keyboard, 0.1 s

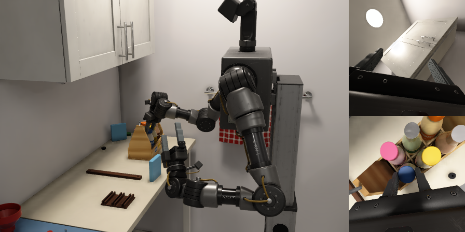R -149 669 2037, -30 92 24, 62 0 79, 39. L -18 446 1329, -13 -77 63, -43 61 66, 110. Base. Camera 824, 0 28 96, 100 1 0

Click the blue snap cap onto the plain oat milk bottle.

R> r5 x39
